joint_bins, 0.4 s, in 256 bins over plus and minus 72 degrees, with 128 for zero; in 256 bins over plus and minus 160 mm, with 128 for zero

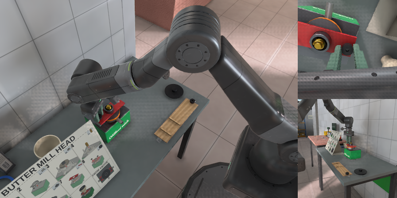R joints -19 59 61 0 60 7, 676 145 148, 0 0 -100, -21 98 0, 23. Torso joints 412. Base. Camera 283 482 868, 29 -55 -78, -87 -50 3

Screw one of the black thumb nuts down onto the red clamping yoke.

128 128 128 128 128 207 42 128 128 128 128
